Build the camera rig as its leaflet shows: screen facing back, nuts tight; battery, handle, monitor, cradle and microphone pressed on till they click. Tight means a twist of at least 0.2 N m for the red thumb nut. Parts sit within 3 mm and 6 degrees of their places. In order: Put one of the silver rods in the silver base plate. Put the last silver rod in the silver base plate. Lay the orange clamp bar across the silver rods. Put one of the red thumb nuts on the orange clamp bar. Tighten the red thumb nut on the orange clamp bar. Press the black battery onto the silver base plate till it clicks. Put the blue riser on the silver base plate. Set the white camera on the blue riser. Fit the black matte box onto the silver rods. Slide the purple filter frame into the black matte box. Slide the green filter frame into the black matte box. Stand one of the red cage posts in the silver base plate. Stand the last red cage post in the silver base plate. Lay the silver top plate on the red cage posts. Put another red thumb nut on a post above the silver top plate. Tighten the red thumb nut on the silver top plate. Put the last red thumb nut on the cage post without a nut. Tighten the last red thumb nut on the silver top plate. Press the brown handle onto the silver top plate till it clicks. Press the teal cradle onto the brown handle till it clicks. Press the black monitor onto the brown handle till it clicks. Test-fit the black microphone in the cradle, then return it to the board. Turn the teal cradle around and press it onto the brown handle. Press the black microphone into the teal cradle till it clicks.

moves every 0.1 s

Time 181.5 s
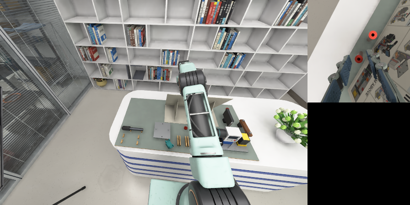C546 R568665428520597515562499422039e540570335

R500512500
R500504500
hold
R500500500500500500469
hold
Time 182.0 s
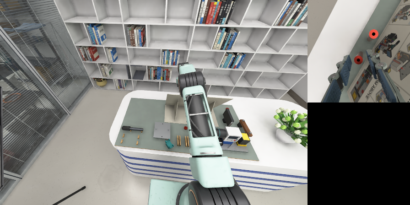C547 R568667428520597515562500422036e540571335

hold
hold
hold
hold
hold
hold
